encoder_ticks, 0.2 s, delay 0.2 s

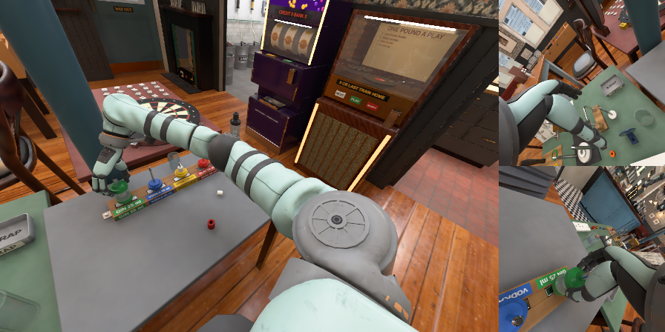R joints 74 37 -42 56 136 -111 -40, 582 -141 93, 0 -1 -100, -28 96 -1, 38, tips 12 12 105, 18 65 105, 4 61 105. L joints 97 75 -61 113 109 -101 93, 516 206 283, 0 0 -100, -100 0 0, 81, tips 13 10 103, 18 -89 104, 3 -90 105. Torso joints 234. Base. Head -52 37. Camera 119 -68 515, 40 -63 -67, -78 -61 11
2894,2466,1569,2680,3597,780,1588,38,12,12,105,18,65,105,4,61,105,3151,2901,1356,3335,3285,900,3105,81,13,10,103,18,-89,104,3,-90,105,234,0,0,2048,1452,2470

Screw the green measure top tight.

2805,2576,1564,2946,3346,1093,1926,19,15,36,100,18,48,103,4,54,103,3151,2901,1356,3335,3285,901,3105,81,13,10,103,18,-89,104,3,-90,105,234,0,0,2048,1452,2470
